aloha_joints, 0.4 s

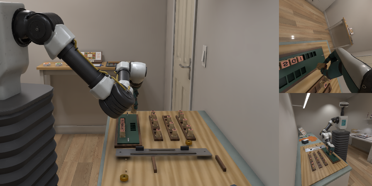R joints 1 44 108 52 -66 -42, 456 -387 101, 21 -24 -95, 68 74 -4, 5, tips 15 32 124, 16 60 126, 7 45 63, -10 43 56, -22 41 51. Torso joints 448. Base. Camera -928 -672 546, 95 18 -26, 18 -98 1
[0.012, 0.764, 1.893, 0.915, -1.148, -0.729, 0.06, 0.015, 0.032, 0.124, 0.016, 0.060, 0.126, 0.007, 0.045, 0.063, -0.010, 0.043, 0.056, -0.022, 0.041, 0.051, 0.448, 0.000, 0.000, 0.000]

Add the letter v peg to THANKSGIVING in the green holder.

[0.116, 0.845, 1.739, 1.493, -1.388, -1.477, 0.00, 0.017, 0.046, 0.120, 0.018, 0.045, 0.121, 0.007, 0.045, 0.064, -0.010, 0.043, 0.056, -0.021, 0.041, 0.051, 0.448, 0.000, 0.000, 0.000]
